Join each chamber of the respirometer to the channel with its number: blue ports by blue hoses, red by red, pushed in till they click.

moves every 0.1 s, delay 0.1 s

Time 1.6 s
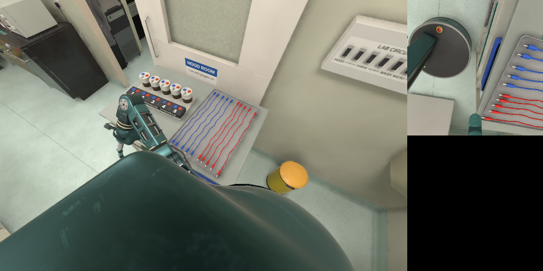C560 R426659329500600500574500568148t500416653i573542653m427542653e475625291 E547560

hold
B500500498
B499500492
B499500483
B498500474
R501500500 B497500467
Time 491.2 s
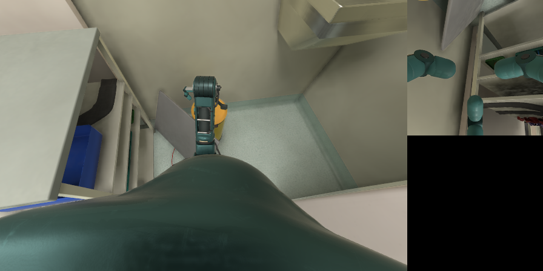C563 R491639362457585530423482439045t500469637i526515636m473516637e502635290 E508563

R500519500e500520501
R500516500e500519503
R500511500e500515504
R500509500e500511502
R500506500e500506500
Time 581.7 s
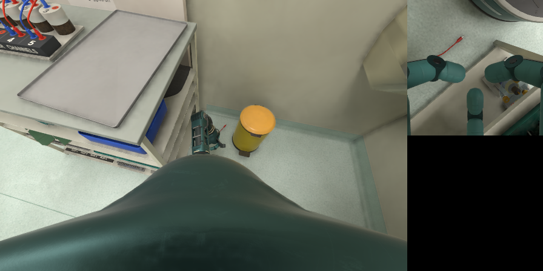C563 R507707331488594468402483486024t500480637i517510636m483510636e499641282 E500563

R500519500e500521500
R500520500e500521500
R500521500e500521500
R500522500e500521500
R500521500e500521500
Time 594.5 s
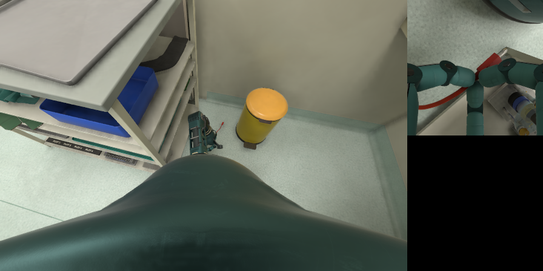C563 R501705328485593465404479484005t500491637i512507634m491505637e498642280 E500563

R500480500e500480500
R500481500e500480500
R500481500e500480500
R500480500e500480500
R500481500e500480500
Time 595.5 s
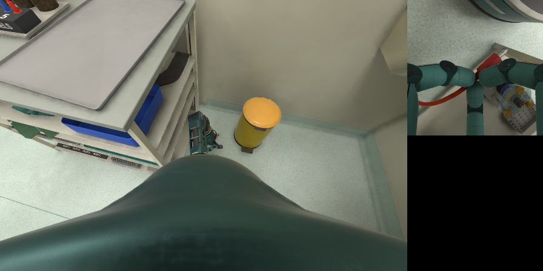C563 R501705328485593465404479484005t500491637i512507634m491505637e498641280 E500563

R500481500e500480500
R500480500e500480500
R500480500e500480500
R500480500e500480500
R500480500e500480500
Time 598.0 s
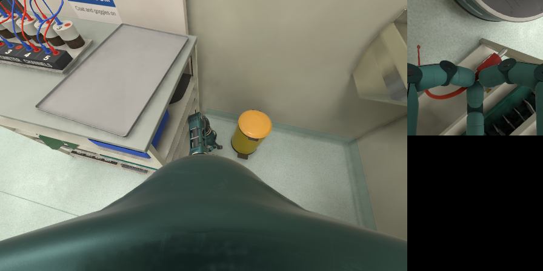C563 R501707328485593465404479484005t500491637i512507634m491505637e498642280 E500563

R500476500e500480500
R500478500e500480500
R500481500e500480500
R500481500e500480500
R500481500e500480500
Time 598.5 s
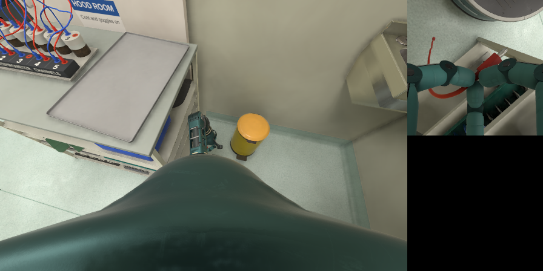C563 R501705328485593465404479484005t500491637i512507634m491505637e498642280 E500563

R500479500e500480500
R500480500e500480500
R500481500e500480500
R500479500e500480500
R500479500e500480500
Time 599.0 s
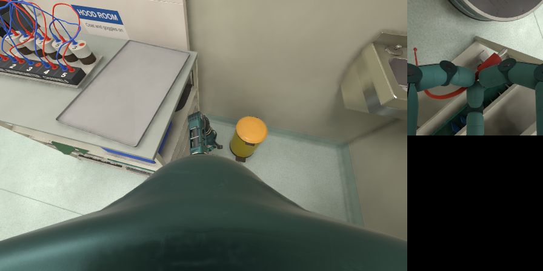C563 R501706328485593465404479484005t500491637i512507634m491505637e498642280 E500563

R500480500e500480500
R500480500e500480500
R500480500e500480500
R500479500e500480500
R500480500e500480500
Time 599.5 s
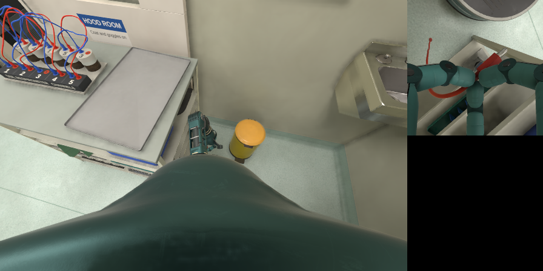C563 R501705328485593465404479484005t500491637i512507634m491505637e498642280 E500563

R500480500e500480500
R500480500e500480500
R500481500e500480500
R500481500e500480500
R500480500e500480500
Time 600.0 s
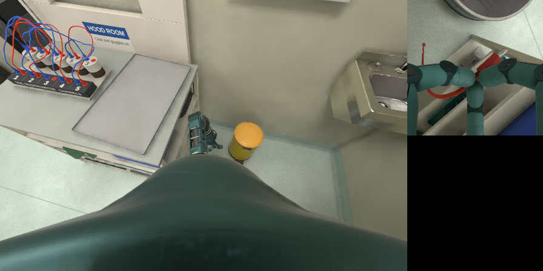C563 R501705328485593465404479484005t500491637i512507634m491505637e498641280 E500563

R500480500e500480500
R500479500e500480500
R500481500e500480500
R500484500e500480500
R500488500e500482500
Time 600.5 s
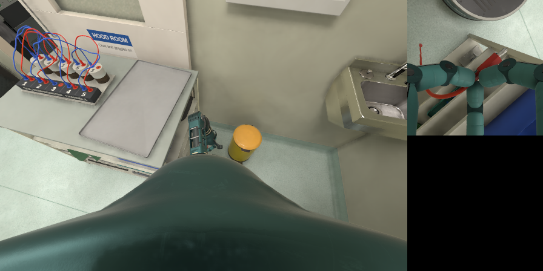C563 R501706328485593465404479484005t500491637i512507634m491505637e498642280 E500563

R500493500e500489500
hold
R500499500
hold
hold
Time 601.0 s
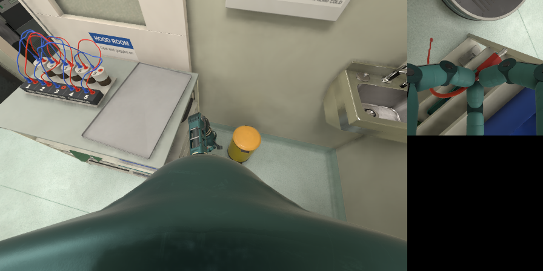C563 R501707328485593465404479484005t500491637i512507634m491505637e498641280 E500563

hold
hold
hold
hold
hold
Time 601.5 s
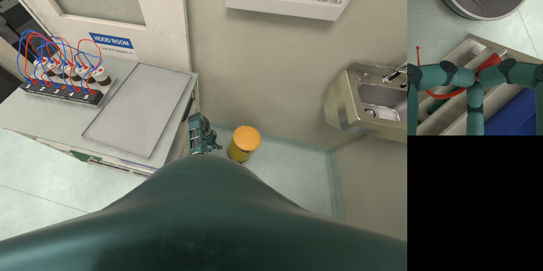C563 R501707328485593465404479484005t500491637i512507634m491505637e498641280 E500563

hold
hold
hold
hold
hold
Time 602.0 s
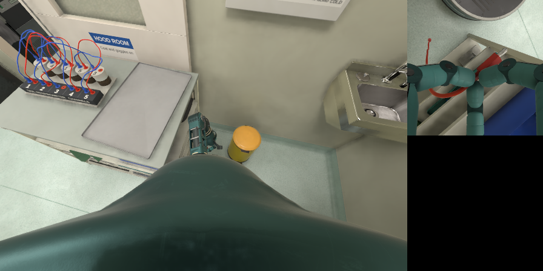C563 R501707328485593465404479484005t500491637i512507634m491505637e498641280 E500563

hold
hold
hold
hold
hold
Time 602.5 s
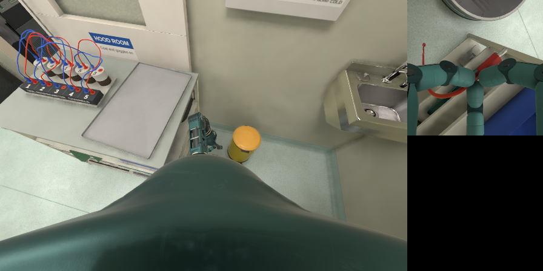C563 R501707328485593465404479484005t500491637i512507634m491505637e498641280 E500563

hold
hold
hold
hold
hold
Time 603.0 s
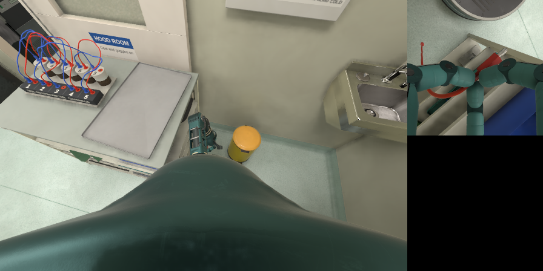C563 R501707328485593465404479484005t500491637i512507634m491505637e498641280 E500563

hold
hold
hold
hold
hold
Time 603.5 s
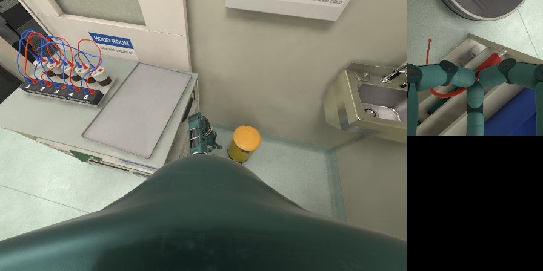C563 R501707328485593465404479484005t500491637i512507634m491505637e498641280 E500563

hold
hold
hold
hold
hold
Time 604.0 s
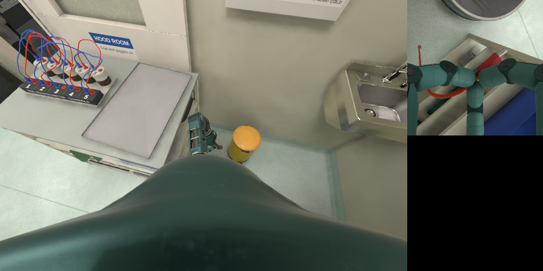C563 R501707328485593465404479484005t500491637i512507634m491505637e498641280 E500563

hold
hold
hold
hold
hold
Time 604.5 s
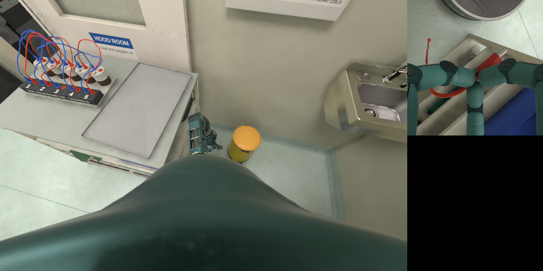C563 R501707328485593465404479484005t500491637i512507634m491505637e498641280 E500563

hold
hold
hold
hold
hold
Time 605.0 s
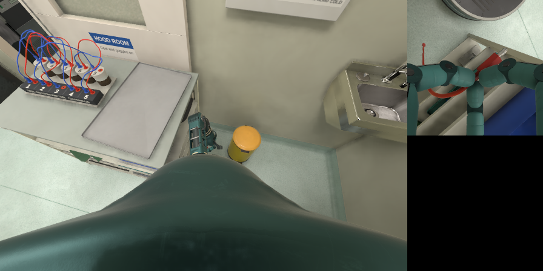C563 R501707328485593465404479484005t500491637i512507634m491505637e498641280 E500563

hold
hold
hold
hold
hold
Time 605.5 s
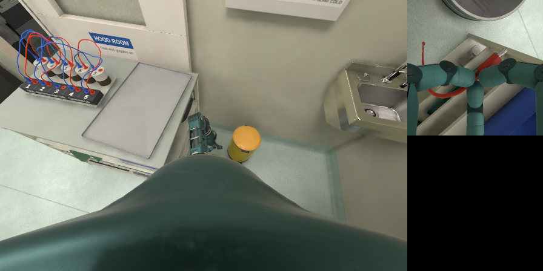C563 R501707328485593465404479484005t500491637i512507634m491505637e498641280 E500563

hold
hold
hold
hold
hold
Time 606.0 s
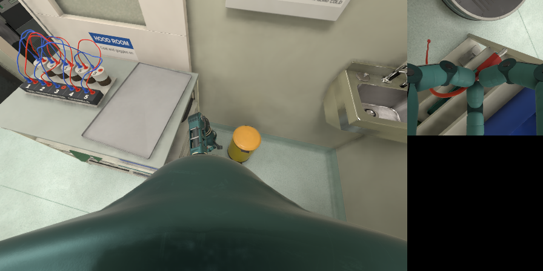C563 R501707328485593465404479484005t500491637i512507634m491505637e498641280 E500563

hold
hold
hold
hold
hold
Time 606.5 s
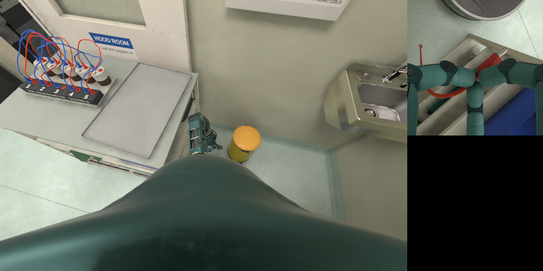C563 R501707328485593465404479484005t500491637i512507634m491505637e498641280 E500563

R500488501504499498500
R501475503509499495500
R502464503513499493500
R502458503515500492500
R502455504516500491500
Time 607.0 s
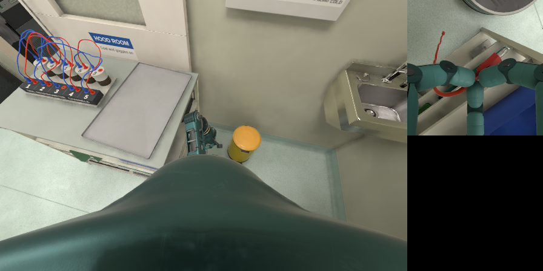C563 R502695330493598479402489481005t500491637i512507634m491505637e497643274 E500563

R502454504517499491500
R502455504517499492500
R503455505517500492500
R503455505517500492500
R502454505517501492500
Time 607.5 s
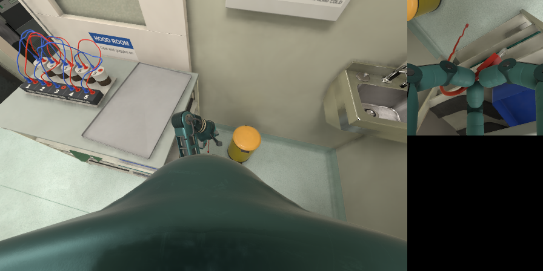C563 R504668333510598515403513481005t500491637i512507634m491505637e496646266 E500563

R502452505517502492500
R503450505517503492500
R503448506517504492500
R502447506516506493500
R501446506515507495500
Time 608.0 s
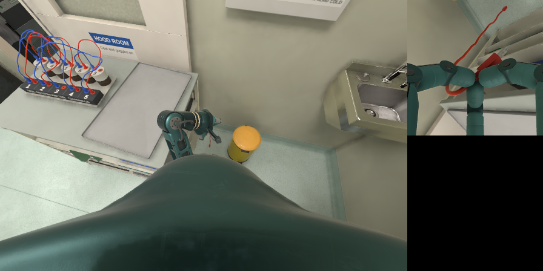C563 R506643337525588541405530492005t500491637i512507634m491505637e493645268 E500563

R501446506515508496500
R499446505514509497500
R497446503513510498500
R496446503513511500500
R496446503512512501500
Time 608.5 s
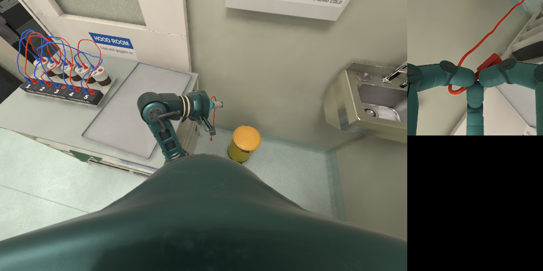C563 R506613339537573557408534517005t500491637i512507634m491505637e482638283 E500563

R496446503512512502500
R495445502512512503500
R495446502511511504500
R495446502511511504500
R496445503511511504500
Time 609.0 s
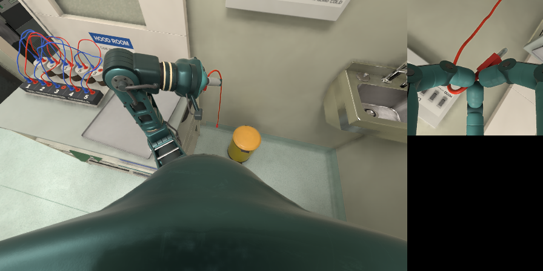C563 R503580341548562563413521545005t500491637i512507634m491505637e465614306 E500563

R496445503511511503500
R495446503510511503500
R495447502510510504500
R497456502509508503500t500505497i499500500m507496496
R498468501507506502500i498499499m508496495
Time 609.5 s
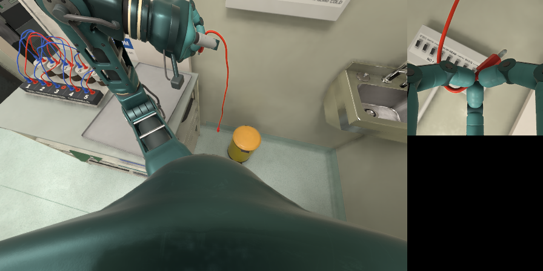C563 R501554342555554563422506563005t500491637i512507634m491505637e457592315 E500563

R499483501t500506496m508495494
Ri498499499
Rt500505497i501500501m507496496
hold
hold
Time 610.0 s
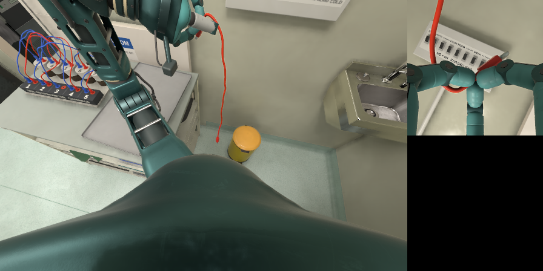C563 R501548343557552563425502566004t500491637i510506633m492505638e455584317 E500563

Rt500506496i499500499m508495494
Rt500507496i498499499
Rt500507495i498499498m509495493
hold
Rt500506496i501501501m507496495
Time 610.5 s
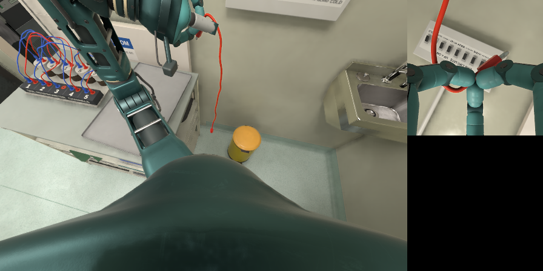C563 R501548343557552564425502566003t500491637i509505633m492505638e455584317 E500563

hold
B493500500
B478500500
B464500501
B458500501
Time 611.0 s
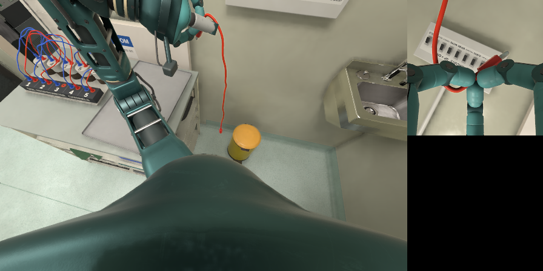C563 R501548342557553563425503566004t500491638i510506634m492505638e455584316 E500563

B462500501
B474500500
B490500501
B500500506
B501500513
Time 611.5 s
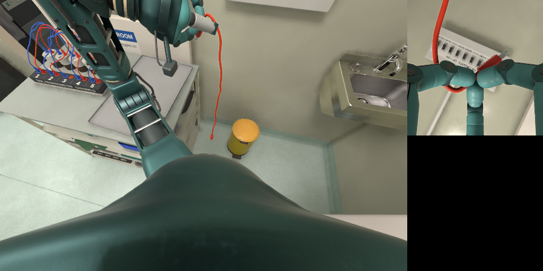C563 R501547343557552564425502566004t500491638i510506634m492505638e455584317 E500563

B498500522
B496500530
R498497491 B495500537
B494500544
B494500551
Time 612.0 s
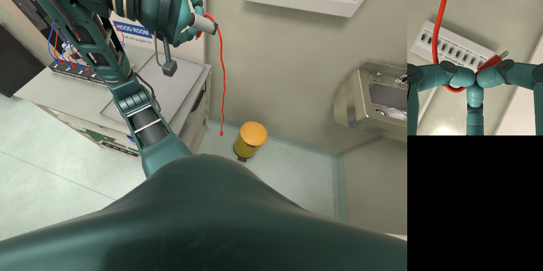C563 R501547342557552564425502566004t500491638i510506634m492505638e455584318 E500563

R500501504 B493500557
B492500562
B491499567
B491499572
B491499576
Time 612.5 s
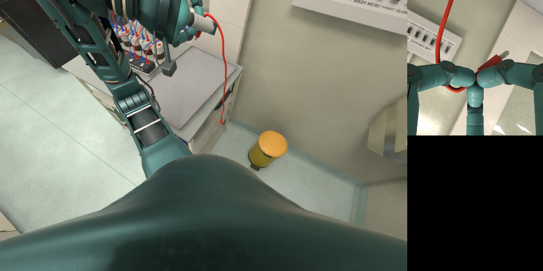C563 R500548342557552564425502566004t500491638i510506634m492505638e457584318 E500563

B490499578
B490499580
B490499582
B490499584
R499500499 B489499583
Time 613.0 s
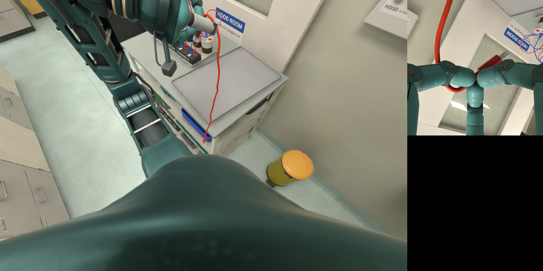C563 R500548342557552564425502566004t500491638i510506634m492505638e458584318 E500563

B489499583
B490499581
B490499579
B490499576
B491499572
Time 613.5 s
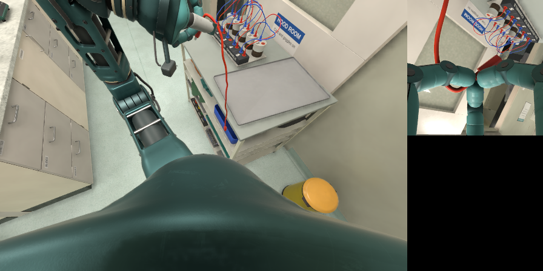C563 R500548342557552563425502566004t500491638i510506634m492505638e455584316 E500563

B492499568
B492499563
B493499557
B494499551
R502500500 B494499545
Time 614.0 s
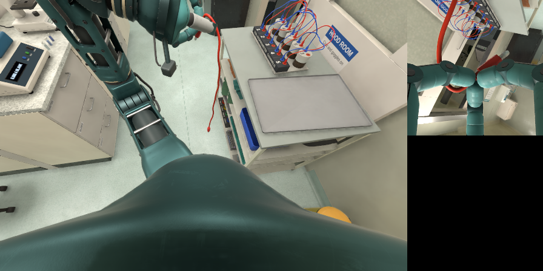C563 R500548343557552564425502566004t500491638i510506634m492505638e455584317 E500563

B495499538
B496500530
B498500523
B498500515
R501500501 B499500508
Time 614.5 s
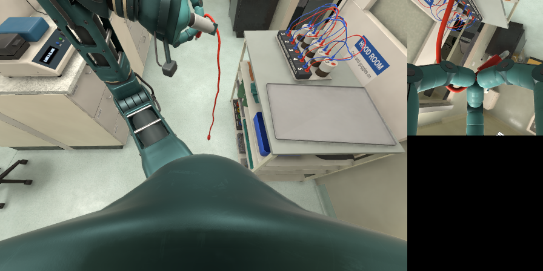C563 R501548342557552564425502566004t500491638i510506634m492505638e455584317 E500563

hold
hold
hold
hold
hold
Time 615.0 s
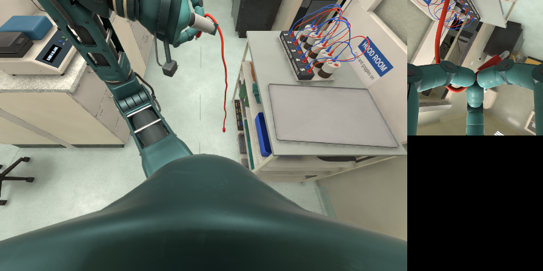C563 R501548342557552564425502566004t500491638i510506634m492505638e455584317 E500563

hold
hold
hold
hold
hold
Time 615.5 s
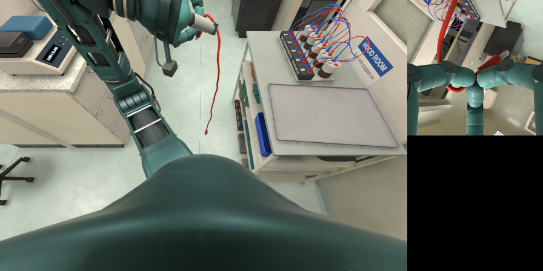C563 R501548342557552564425502566004t500491638i510506634m492505638e455584317 E500563

hold
hold
hold
hold
hold
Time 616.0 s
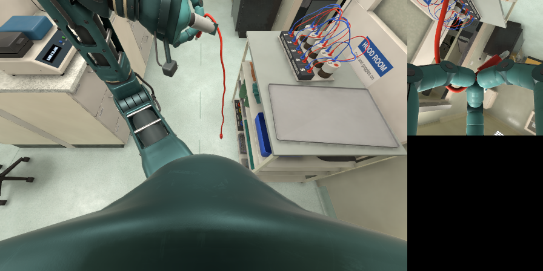C563 R501548342557552564425502566004t500491638i510506634m492505638e455584317 E500563

hold
hold
hold
hold
hold
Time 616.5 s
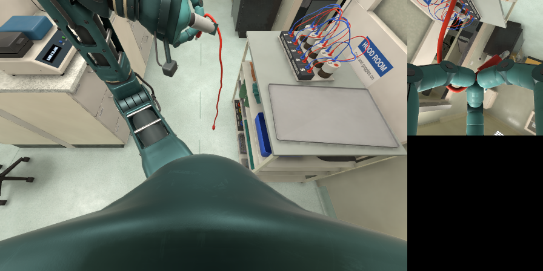C563 R501548342557552564425502566004t500491638i510506634m492505638e455584317 E500563

hold
hold
hold
hold
hold
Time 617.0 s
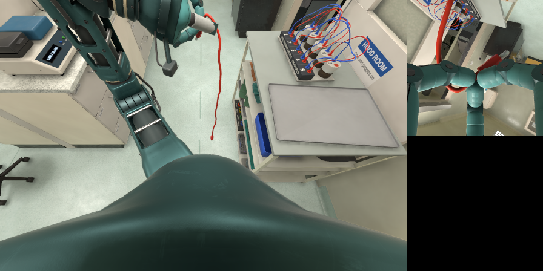C563 R501548342557552564425502566004t500491638i510506634m492505638e455584317 E500563

hold
hold
hold
hold
hold
